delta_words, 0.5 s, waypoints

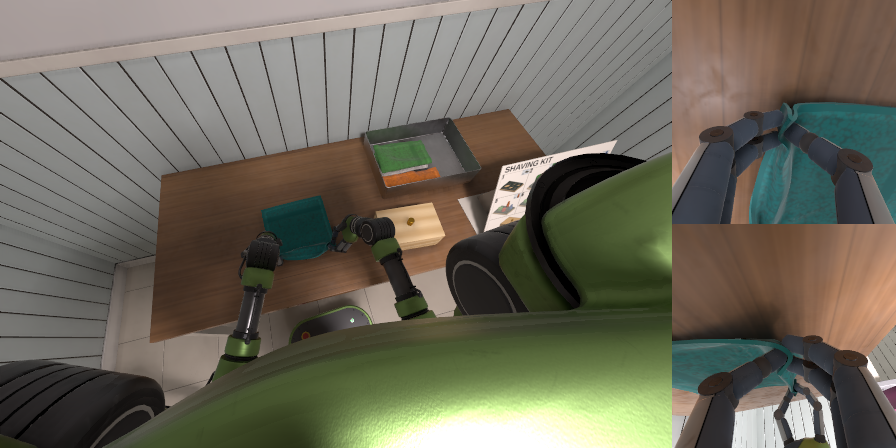R -10 815 307, -52 84 -17, 16 -9 -98, 0, tips 0 -5 141, 12 7 144, -12 6 145. L -211 823 262, 0 100 0, -30 0 95, 0, tips 0 8 143, 12 -9 145, -12 -8 145. Base. Camera 860, 0 90 43, 100 0 0

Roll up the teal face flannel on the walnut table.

R right 2 down 5 near 6t500511494i500491496m500490495 L right 2 down 5 near 6 tipaway 0t500486493i500512495m500512494 B500500500
